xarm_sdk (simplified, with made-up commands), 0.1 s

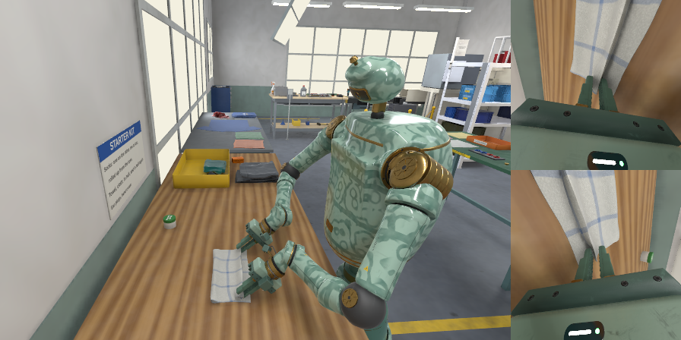R 451 -123 826, 74 0 -67, 67 -1 74, 13. L 454 106 824, 74 -1 -67, -67 1 -74, 13. Base. Camera 486 799 1518, -9 -93 -36, -100 8 2
right.set_servo_cartesian([450.8, -122.9, 826.2, 131.9, -0.5, 89.8])
right.set_gripper_position(99)
left.set_servo_cartesian([454.1, 105.5, 823.9, -132.2, 0.0, -90.6])
left.set_gripper_position(101)
base.move(0.0, 0.0, 0.0)

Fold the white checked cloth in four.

right.set_servo_cartesian([449.0, -122.8, 829.4, 131.8, -0.6, 89.8])
right.set_gripper_position(132)
left.set_servo_cartesian([452.5, 105.5, 827.5, -132.1, 0.0, -90.6])
left.set_gripper_position(134)
base.move(0.0, 0.2, 0.0)
